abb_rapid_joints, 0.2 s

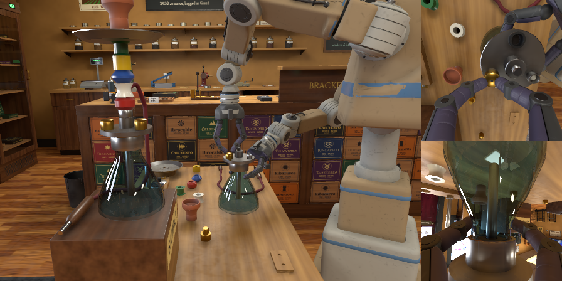R joints 29 2 -55 70 -28 -15 -69, 403 138 120, 30 83 -47, -94 34 0, 49, tips 0 -32 146, 0 33 146. L joints 112 11 -132 92 -52 18 -156, 423 176 211, 1 -1 -100, -83 -55 0, 9, tips 0 12 144, 0 -13 146. Torso joints 504. Base. Camera -4 1048 462, 48 -85 -22, -87 -49 -1
T_ROB_R: MoveAbsJ [28.9,1.7,-54.7,70.4,-27.5,-14.8,-69.0], vmax, fine, tool0;
T_ROB_R: g_MoveTo 48.6;
T_ROB_R: Set_thumb [0.0,-32.5,145.5];
T_ROB_R: Set_index [0.0,32.8,146.5];
T_ROB_L: MoveAbsJ [111.7,11.2,-131.6,92.3,-51.5,18.2,-156.4], vmax, fine, tool0;
T_ROB_L: g_MoveTo 9.2;
T_ROB_L: Set_thumb [0.0,12.4,144.3];
T_ROB_L: Set_index [0.0,-13.4,145.7];
Set_torso [503.8];
Set_base [0.0,0.0,0.0];

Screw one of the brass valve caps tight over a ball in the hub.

T_ROB_R: MoveAbsJ [28.8,1.5,-54.8,70.1,-27.3,-14.8,-69.1], vmax, fine, tool0;
T_ROB_R: g_MoveTo 33.7;
T_ROB_R: Set_thumb [0.0,-8.7,138.1];
T_ROB_R: Set_index [0.0,-2.1,135.3];
T_ROB_L: MoveAbsJ [111.6,11.3,-131.6,92.5,-51.5,18.1,-156.3], vmax, fine, tool0;
T_ROB_L: g_MoveTo 31.6;
T_ROB_L: Set_thumb [0.0,25.4,146.3];
T_ROB_L: Set_index [0.0,-24.4,146.7];
Set_base [-0.1,0.1,0.0];
